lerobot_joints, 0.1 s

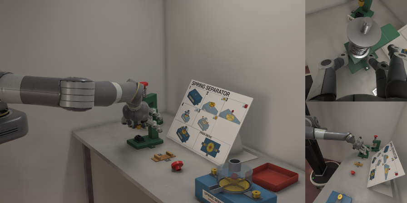R joints 81 88 77 106 115 -42 -104, 672 -142 919, 54 41 -73, 64 -77 4, 20, tips 0 -23 176, 30 98 175, 0 20 178, -30 94 177. Torso joints 816. Base. Camera -626 -1369 1528, 72 64 -27, 65 -76 -3
{"j1.pos": 81.5, "j2.pos": 87.6, "j3.pos": 77.4, "j4.pos": 105.8, "j5.pos": 114.8, "j6.pos": -41.9, "j7.pos": -104.2, "grip.pos": 13, "thumb_x.pos": 0.0, "thumb_y.pos": -22.7, "thumb_z.pos": 175.6, "index_x.pos": 30.3, "index_y.pos": 98.4, "index_z.pos": 175.2, "middle_x.pos": 0.0, "middle_y.pos": 20.2, "middle_z.pos": 177.7, "ring_x.pos": -30.3, "ring_y.pos": 94.4, "ring_z.pos": 176.6, "t1.pos": 816.4, "forward.pos": 0.0, "left.pos": 0.0, "turn_left.pos": 0.0}

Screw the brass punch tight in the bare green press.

{"j1.pos": 81.5, "j2.pos": 85.9, "j3.pos": 76.1, "j4.pos": 107.1, "j5.pos": 111.6, "j6.pos": -39.0, "j7.pos": -100.0, "grip.pos": 14, "thumb_x.pos": 0.0, "thumb_y.pos": -24.7, "thumb_z.pos": 175.6, "index_x.pos": 30.3, "index_y.pos": 98.8, "index_z.pos": 175.0, "middle_x.pos": 0.0, "middle_y.pos": 22.2, "middle_z.pos": 177.7, "ring_x.pos": -30.3, "ring_y.pos": 94.3, "ring_z.pos": 176.7, "t1.pos": 816.5, "forward.pos": -0.1, "left.pos": 0.0, "turn_left.pos": 0.0}
